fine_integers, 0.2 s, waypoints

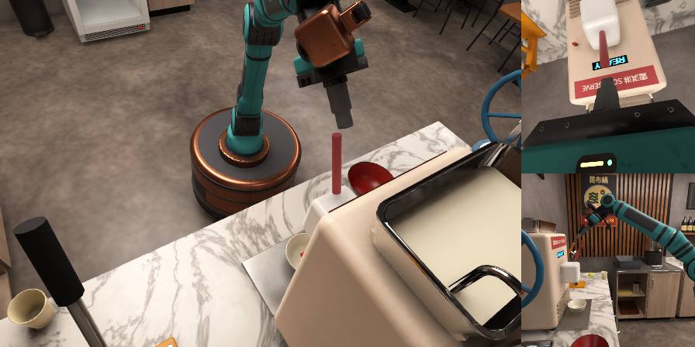R 768 314 498, 49 49 -72, -70 71 0, 0. Camera 1220 239 871, -62 -7 -78, -24 97 10
76784,31359,49763,-9177,22282,3685,0

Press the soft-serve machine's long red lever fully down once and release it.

78125,32784,47366,-9152,22257,3699,0
